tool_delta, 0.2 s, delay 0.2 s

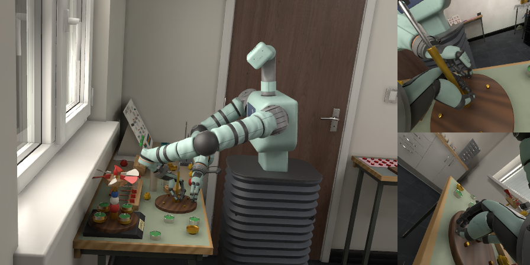R 42 662 1584, -7 96 -25, -26 -26 -93, 4, tips 11 31 103, 20 48 105, 5 48 105. L -23 656 1569, 24 91 -34, -83 1 -56, 6, tips 20 -29 102, 19 -43 103, 4 -52 105. Base. Camera 689, 2 23 97, 100 -9 0

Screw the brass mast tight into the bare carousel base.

R501497509500500500523t509477504i501500500m500500500 L498501498499501498502t500501500i500499500m500498500 B500500500
